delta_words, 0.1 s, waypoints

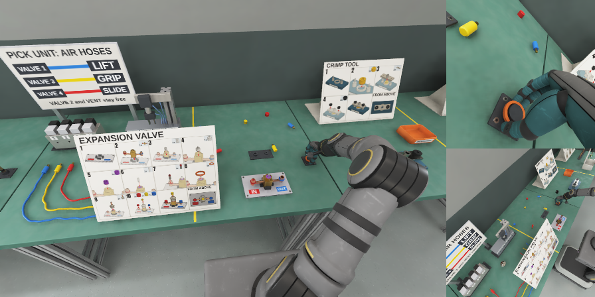R 373 636 550, 0 100 0, 4 0 100, 31, tips 13 16 105, 18 59 106, 4 60 105. Base. Camera 656, 0 72 69, 100 0 0

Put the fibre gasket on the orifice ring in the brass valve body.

R right 1 tipaway 0 close 16t500508499i500496499m500497499 B500501500
